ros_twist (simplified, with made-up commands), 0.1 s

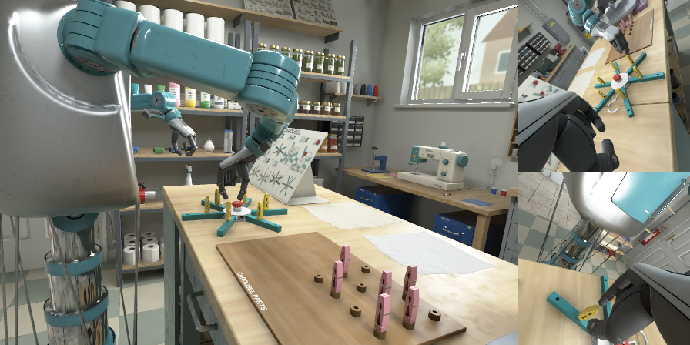R 362 -180 94, 2 -3 -100, -61 79 -3, 13, tips 15 27 124, 15 67 125, 6 44 70. L 377 164 153, 0 0 -100, -50 87 0, 6, tips 17 -31 107, 18 -62 108, 6 -44 74. Base. Camera -95 -855 316, 62 76 -19, 78 -62 5

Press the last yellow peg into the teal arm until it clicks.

right_twist: {linear: {x: 0.006, y: -0.013, z: -0.028}, angular: {x: 0.00, y: 0.00, z: 0.00}}
right_gripper: {position: 0.013}
right_thumb: {thumb_x: 0.000, thumb_y: 0.000, thumb_z: 0.000}
right_index: {index_x: 0.000, index_y: 0.000, index_z: 0.000}
right_middle: {middle_x: 0.000, middle_y: 0.000, middle_z: 0.000}
left_twist: {linear: {x: 0.000, y: 0.000, z: 0.000}, angular: {x: 0.00, y: 0.00, z: 0.00}}
left_gripper: {position: 0.007}
left_thumb: {thumb_x: 0.000, thumb_y: 0.000, thumb_z: 0.000}
left_index: {index_x: 0.000, index_y: 0.000, index_z: 0.000}
left_middle: {middle_x: 0.000, middle_y: 0.000, middle_z: 0.000}
cmd_vel: {linear: {x: 0.000, y: 0.000}, angular: {z: 0.00}}
